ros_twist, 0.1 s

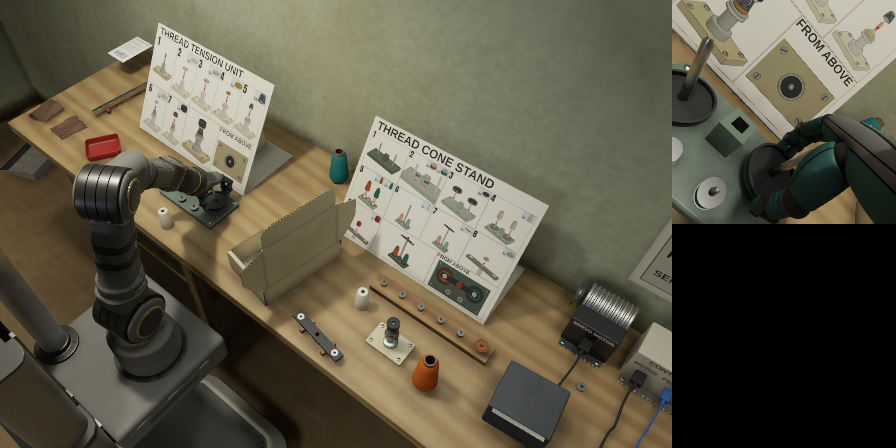R 421 183 38, 2 0 -100, 100 0 2, 53, tips 13 6 105, 20 72 105, 6 72 105. Base. Camera -126 -649 1108, 49 40 -78, 63 -77 0

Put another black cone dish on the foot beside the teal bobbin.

twist: {linear: {x: -0.001, y: 0.000, z: -0.030}, angular: {x: 0.00, y: 0.00, z: 0.00}}
gripper: {position: 0.038}
thumb: {thumb_x: 0.000, thumb_y: 0.000, thumb_z: 0.000}
index: {index_x: 0.000, index_y: 0.000, index_z: 0.000}
middle: {middle_x: 0.000, middle_y: 0.000, middle_z: 0.000}
cmd_vel: {linear: {x: 0.000, y: 0.000}, angular: {z: 0.00}}
